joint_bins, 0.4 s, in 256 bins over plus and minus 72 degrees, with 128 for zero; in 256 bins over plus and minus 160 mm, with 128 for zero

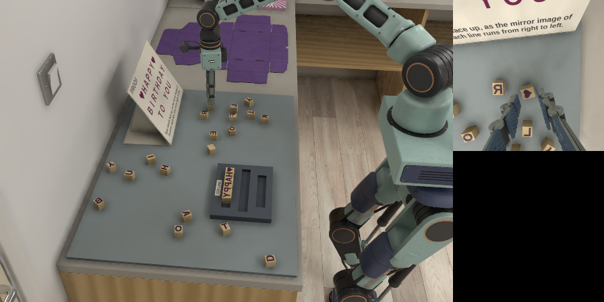R joints 47 67 39 64 -41 62 -18, 595 -298 866, 0 0 -100, 18 -98 0, 32. Torso joints 400. Base. Camera 437 1048 1793, 6 -75 -65, -100 -8 1

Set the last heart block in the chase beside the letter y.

128 130 127 128 127 125 128 60 128 128 128 128
